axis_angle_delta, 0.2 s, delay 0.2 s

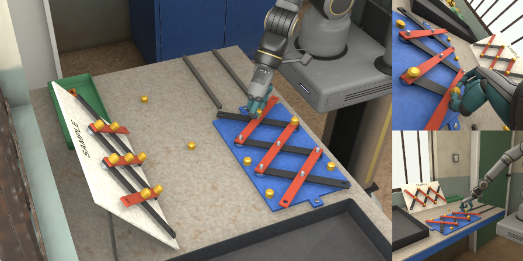R 383 218 36, 0 0 -100, 82 57 0, 5, tips 15 26 90, 16 50 91, 5 38 53. Base. Camera 907 1035 830, -31 -68 -66, -92 40 2

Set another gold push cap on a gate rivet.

position: 0.0 0.0 -0.6; rotation: -0.01 -0.11 0.99 0.4; gripper: 0.0; thumb: 0.2 1.0 -0.4; index: 0.2 -1.0 -0.5; middle: 0.0 0.0 0.0
base: 0.0 0.0 0.0
